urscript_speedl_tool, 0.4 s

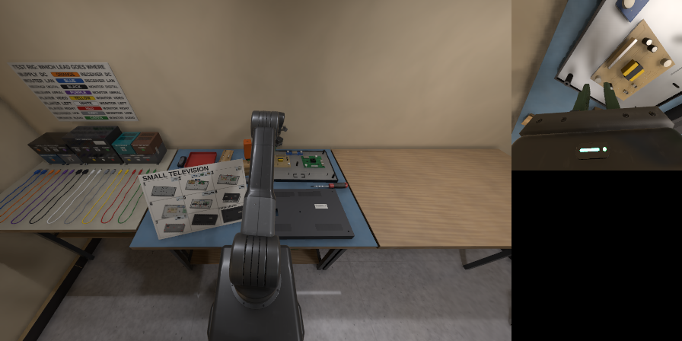R 97 695 857, -12 99 -11, 68 0 -73, 25. Base. Head 0 45. Camera 757, 0 71 71, 100 0 0

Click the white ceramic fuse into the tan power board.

speedl(in_tool([-0.151, -0.156, -0.005, 0.06, 0.11, 0.68]), a=5)
rq_move(162)
set_base([0.000, 0.000, 0.000])
set_head([0.00, 0.00])
